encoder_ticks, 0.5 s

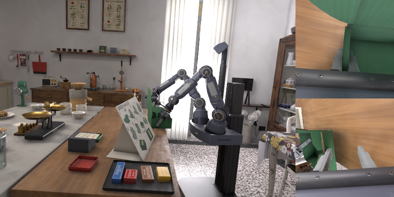R joints 27 27 4 94 32 59 -35, 501 -255 70, 24 69 -68, -3 -70 -72, 58. L joints -38 34 -29 111 -30 14 38, 525 116 32, 50 -4 -86, -4 -100 3, 9. Torso joints 460. Base. Camera 866 1660 463, -16 -98 -15, -99 15 6
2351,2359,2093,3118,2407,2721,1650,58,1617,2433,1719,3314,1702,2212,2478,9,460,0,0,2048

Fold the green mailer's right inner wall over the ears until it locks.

2260,2335,2143,3184,2459,2638,1730,64,1590,2449,1696,3309,1694,2219,2493,0,460,0,0,2048
